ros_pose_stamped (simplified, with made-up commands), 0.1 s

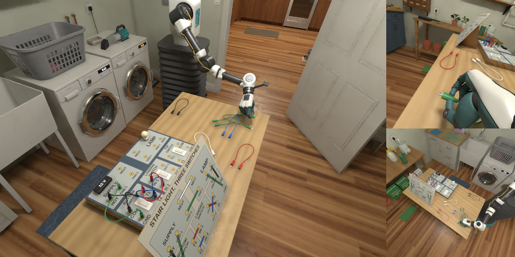R 588 -484 51, 38 -22 -90, -20 -97 15, 1, tips 18 35 106, 18 57 108, 6 45 62, -10 42 56, -22 42 50. Base. Camera 579 -1508 830, -24 70 -67, 94 34 3
pose: {position: {x: 0.5883, y: -0.4837, z: 0.0505}, orientation: {x: 0.971, y: -0.080, z: 0.202, w: 0.096}}
gripper: {position: 0.0012}
thumb: {thumb_x: 0.0181, thumb_y: 0.0348, thumb_z: 0.1061}
index: {index_x: 0.0184, index_y: 0.0566, index_z: 0.1081}
middle: {middle_x: 0.0061, middle_y: 0.0454, middle_z: 0.0617}
ring: {ring_x: -0.0104, ring_y: 0.0424, ring_z: 0.0557}
little: {little_x: -0.0220, little_y: 0.0419, little_z: 0.0504}
base: {forward: 0.0000, left: 0.0000, turn_left: 0.000}

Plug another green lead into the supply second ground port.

pose: {position: {x: 0.5808, y: -0.4866, z: 0.0875}, orientation: {x: 0.981, y: -0.058, z: 0.149, w: 0.106}}
gripper: {position: 0.0000}
thumb: {thumb_x: 0.0184, thumb_y: 0.0429, thumb_z: 0.1020}
index: {index_x: 0.0199, index_y: 0.0486, index_z: 0.1033}
middle: {middle_x: 0.0061, middle_y: 0.0451, middle_z: 0.0615}
ring: {ring_x: -0.0106, ring_y: 0.0427, ring_z: 0.0555}
little: {little_x: -0.0215, little_y: 0.0416, little_z: 0.0505}
base: {forward: -0.0001, left: 0.0000, turn_left: 0.000}
